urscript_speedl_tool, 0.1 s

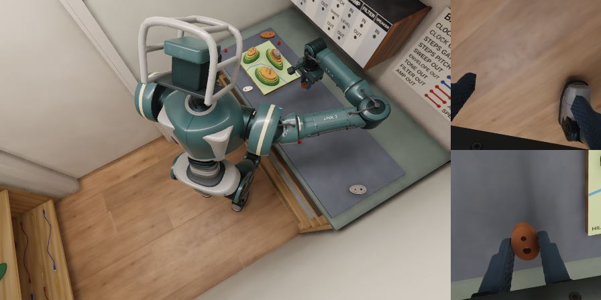R 292 836 654, 9 99 5, -49 0 87, 28. L -420 1433 652, 0 100 1, 93 1 -36, 110. Base. Camera 1773, -8 92 38, 100 8 0

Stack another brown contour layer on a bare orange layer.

speedl(in_tool([0.000, 0.000, 0.000, 0.00, 0.00, 0.00]), a=5) # right
rq_move(217) # right
speedl(in_tool([0.000, 0.000, 0.000, 0.00, 0.00, 0.00]), a=5) # left
rq_move(0) # left
set_base([0.014, 0.012, 0.04])
